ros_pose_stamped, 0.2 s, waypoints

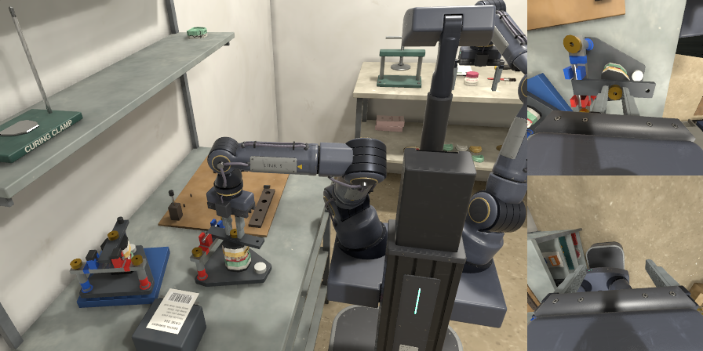R 417 -154 311, 0 0 -100, 0 -100 0, 110. L -207 458 134, 0 1 -100, -19 -98 -1, 24. Base. Camera -953 124 799, 81 26 -53, 27 -96 -7
right_pose: {position: {x: 0.4175, y: -0.1539, z: 0.3112}, orientation: {x: -1.000, y: 0.000, z: 0.001, w: 0.000}}
right_gripper: {position: 0.1100}
left_pose: {position: {x: -0.2067, y: 0.4582, z: 0.1341}, orientation: {x: -0.995, y: 0.097, z: 0.001, w: 0.003}}
left_gripper: {position: 0.0241}
base: {forward: 0.0000, left: 0.0000, turn_left: 0.000}

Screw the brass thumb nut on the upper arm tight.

right_pose: {position: {x: 0.4173, y: -0.1537, z: 0.3113}, orientation: {x: -1.000, y: 0.000, z: 0.000, w: 0.000}}
left_pose: {position: {x: -0.2064, y: 0.4582, z: 0.1292}, orientation: {x: -0.984, y: 0.179, z: -0.001, w: -0.001}}
left_gripper: {position: 0.0123}
